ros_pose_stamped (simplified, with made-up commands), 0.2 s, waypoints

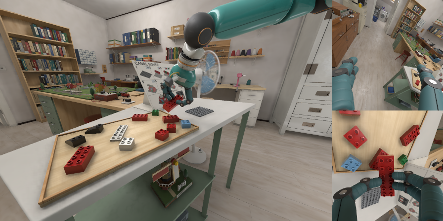R 448 -390 97, 48 -19 -85, 87 20 45, 18, tips 0 -19 129, 12 16 130, -12 16 130. L 155 417 380, 93 1 -37, 15 -92 37, 126, tips 0 75 145, 12 -74 147, -12 -74 147. Base. Head -45 19. Camera 168 -66 204, 67 -67 -32, -71 -71 0
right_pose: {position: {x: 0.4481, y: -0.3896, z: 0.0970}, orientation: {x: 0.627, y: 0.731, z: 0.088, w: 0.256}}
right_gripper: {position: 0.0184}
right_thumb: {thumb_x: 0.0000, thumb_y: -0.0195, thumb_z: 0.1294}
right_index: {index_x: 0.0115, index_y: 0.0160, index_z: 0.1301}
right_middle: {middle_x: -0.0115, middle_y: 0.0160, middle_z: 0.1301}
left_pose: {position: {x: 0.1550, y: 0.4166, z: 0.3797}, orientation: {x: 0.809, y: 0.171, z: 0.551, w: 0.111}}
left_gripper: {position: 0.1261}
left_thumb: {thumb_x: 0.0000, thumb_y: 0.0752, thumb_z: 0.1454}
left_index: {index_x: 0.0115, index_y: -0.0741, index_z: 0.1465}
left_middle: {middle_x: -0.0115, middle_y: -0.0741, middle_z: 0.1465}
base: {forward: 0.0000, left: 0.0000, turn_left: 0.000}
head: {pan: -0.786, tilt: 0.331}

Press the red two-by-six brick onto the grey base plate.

right_pose: {position: {x: 0.4503, y: -0.4470, z: 0.1003}, orientation: {x: 0.652, y: 0.699, z: 0.073, w: 0.285}}
right_gripper: {position: 0.0038}
right_thumb: {thumb_x: 0.0000, thumb_y: -0.0096, thumb_z: 0.1239}
right_index: {index_x: 0.0115, index_y: 0.0082, index_z: 0.1264}
right_middle: {middle_x: -0.0115, middle_y: 0.0082, middle_z: 0.1263}
left_pose: {position: {x: 0.1553, y: 0.4165, z: 0.3797}, orientation: {x: 0.809, y: 0.171, z: 0.551, w: 0.111}}
base: {forward: 0.0000, left: -0.0002, turn_left: 0.000}
